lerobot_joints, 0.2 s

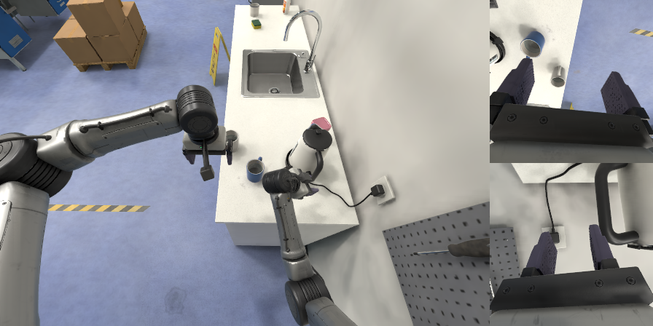R joints 14 -9 -14 96 -60 -102 67, 499 -229 190, 20 -77 -60, 95 29 -6, 47. L joints 85 32 -83 106 87 -95 74, 496 102 382, 0 0 -100, 0 100 0, 94. Torso joints 602. Camera 226 1 824, 50 1 -87, 2 -100 0
{"right_j1.pos": 14.3, "right_j2.pos": -8.6, "right_j3.pos": -13.7, "right_j4.pos": 96.4, "right_j5.pos": -59.9, "right_j6.pos": -102.3, "right_j7.pos": 67.1, "right_grip.pos": 50, "left_j1.pos": 85.5, "left_j2.pos": 31.6, "left_j3.pos": -83.2, "left_j4.pos": 105.5, "left_j5.pos": 87.5, "left_j6.pos": -95.3, "left_j7.pos": 73.6, "left_grip.pos": 100, "t1.pos": 601.5}

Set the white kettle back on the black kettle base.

{"right_j1.pos": 13.8, "right_j2.pos": -8.5, "right_j3.pos": -13.9, "right_j4.pos": 97.0, "right_j5.pos": -60.1, "right_j6.pos": -102.4, "right_j7.pos": 66.9, "right_grip.pos": 50, "left_j1.pos": 85.5, "left_j2.pos": 31.6, "left_j3.pos": -83.2, "left_j4.pos": 105.5, "left_j5.pos": 87.4, "left_j6.pos": -95.3, "left_j7.pos": 73.7, "left_grip.pos": 100, "t1.pos": 601.5}
